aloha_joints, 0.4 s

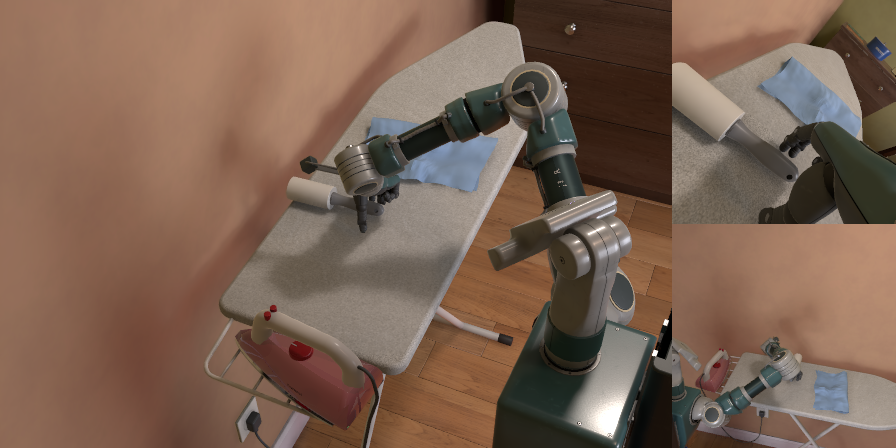R joints -44 136 32 101 86 -82 124, 540 -343 909, 1 2 -100, 18 -98 -1, 72, tips 15 4 125, 24 90 126, 6 90 125, -10 40 66, -21 39 59. Torso joints 564. Camera -73 753 2094, 39 -61 -70, -87 -48 -6
[-0.774, 2.375, 0.560, 1.764, 1.496, -1.438, 2.164, 0.75, 0.015, 0.004, 0.125, 0.024, 0.090, 0.126, 0.006, 0.090, 0.125, -0.010, 0.040, 0.066, -0.021, 0.039, 0.059, 0.564]

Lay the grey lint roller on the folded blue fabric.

[-0.781, 2.385, 0.567, 1.739, 1.491, -1.427, 2.184, 0.80, 0.015, 0.001, 0.125, 0.024, 0.093, 0.126, 0.006, 0.093, 0.125, -0.010, 0.040, 0.067, -0.021, 0.039, 0.059, 0.564]
